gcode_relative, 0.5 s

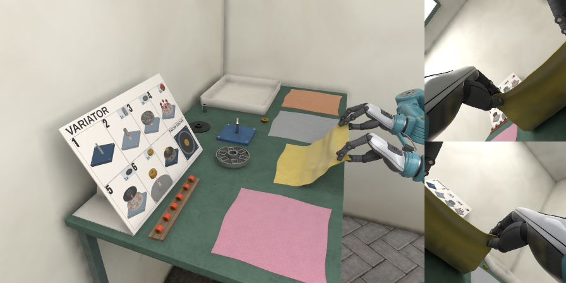R 558 -101 126, 86 3 -51, 51 1 86, 0, tips 16 40 125, 23 50 126, 4 49 125. L 552 100 126, 86 3 -51, -51 -2 -86, 0, tips 16 -39 125, 22 -51 126, 4 -46 125. Base. Camera 598 860 565, 35 -79 -50, -92 -40 0

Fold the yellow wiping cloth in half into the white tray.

T1 G91 G1 X35.3 Y1.3 Z58.2 A0.0 B9.7 C0.0 S0.0
T2 G91 G1 X35.5 Y1.1 Z59.0 A-0.3 B9.5 C-0.1 S0.0
